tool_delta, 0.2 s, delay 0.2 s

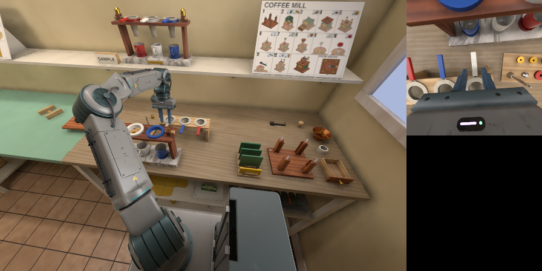R -200 528 625, -3 97 -25, -99 1 13, 32. Base. Head -83 46. Camera 1533, 0 72 70, 100 0 0

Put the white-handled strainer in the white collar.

R500500507500500500500 B500500500
